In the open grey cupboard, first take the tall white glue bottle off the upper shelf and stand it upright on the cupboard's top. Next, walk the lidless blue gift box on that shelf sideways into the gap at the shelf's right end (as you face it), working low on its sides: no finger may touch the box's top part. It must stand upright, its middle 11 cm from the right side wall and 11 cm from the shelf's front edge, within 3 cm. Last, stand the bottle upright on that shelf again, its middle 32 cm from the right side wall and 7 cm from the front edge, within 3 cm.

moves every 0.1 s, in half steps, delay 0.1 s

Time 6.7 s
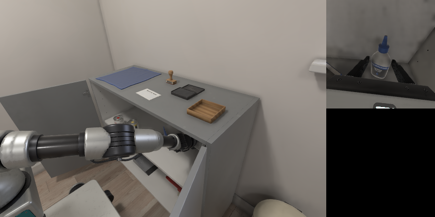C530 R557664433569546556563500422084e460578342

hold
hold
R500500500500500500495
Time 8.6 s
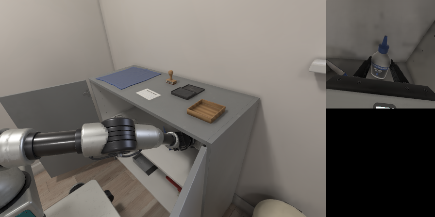C530 R554659430570546555561500421063e461571339

R481488477
R491494490
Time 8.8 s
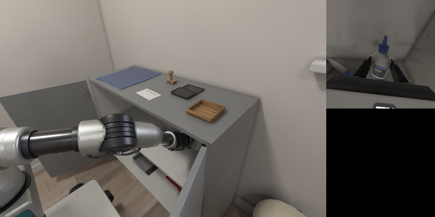C530 R552657427571547553560500420063e463567336

R497498497
hold
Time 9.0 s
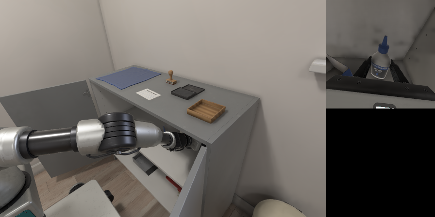C530 R551657426571547553560500420063e463565335

hold
R483492480500504500500
R463484459500508500500
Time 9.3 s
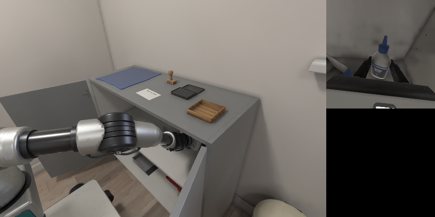C530 R551657426571547553560500420063e463565335

R439478433500514500500
R426476419500516500500e504428454
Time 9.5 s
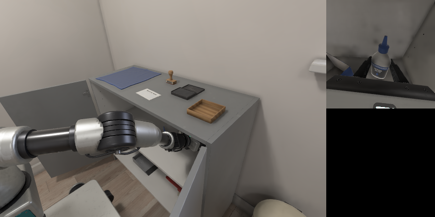C530 R548656423572547551558500419063e463562333

R416472411500518500500e501426457
R414470405500518500500
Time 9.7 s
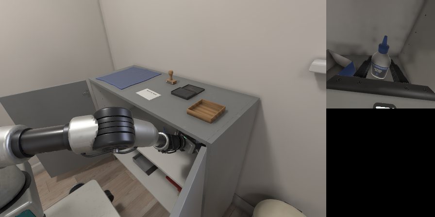C530 R542654417574547548554500416063e464556328

R412468405500518500500
R411464406500518500500
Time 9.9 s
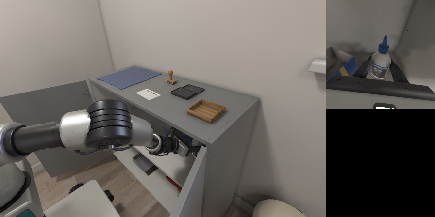C530 R535651409577546544550500413063e464550325

R412458409500518500500
R413454412500518500500
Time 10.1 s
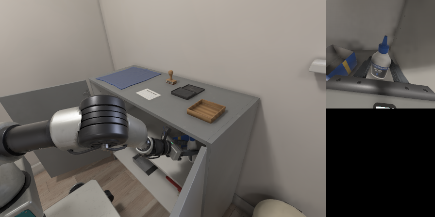C530 R527649400579546540545500411063e463545320

R416444415500520500500e483436467
R419434418500520500500
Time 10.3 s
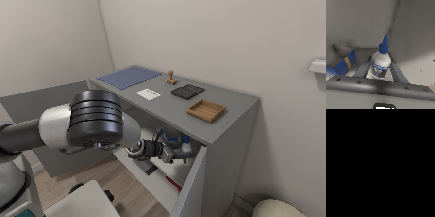C530 R520645393581547535540500408063e463540316

R423422424500522500500
R427414430500522500500
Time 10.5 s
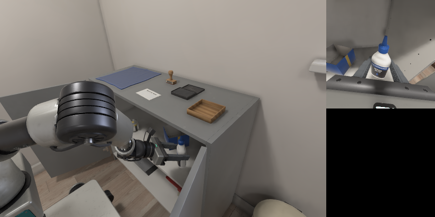C530 R514641387582547532536500407063e461534313

R430406438500522500500
R436398445500524500500
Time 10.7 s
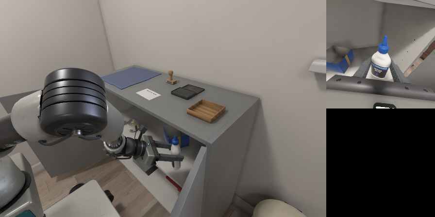C530 R506632379585547525529500404063e458528311

R441392454500524500500
R446386464500522500500
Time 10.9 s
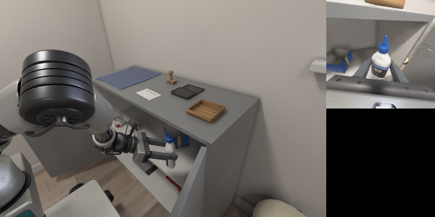C530 R502626375586547521524500403063e455520310

R451380473500522500500
R455376483501520498500
